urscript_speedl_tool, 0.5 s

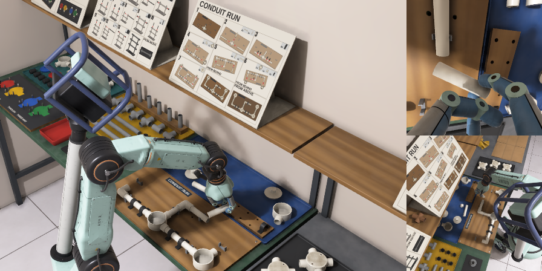R 68 1211 1274, 16 97 17, 93 -21 31, 24, tips 0 27 107, 14 7 148, -15 8 148. Base. Camera 1294, 0 58 81, 100 0 0

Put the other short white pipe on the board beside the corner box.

speedl(in_tool([-0.169, -0.029, -0.015, -0.14, 0.04, -0.70]), a=5)
rq_move(239)
set_thumb([0.000, 0.000, 0.000])
set_index([0.000, 0.000, 0.000])
set_middle([0.000, 0.000, 0.000])
set_base([0.000, 0.000, 0.000])
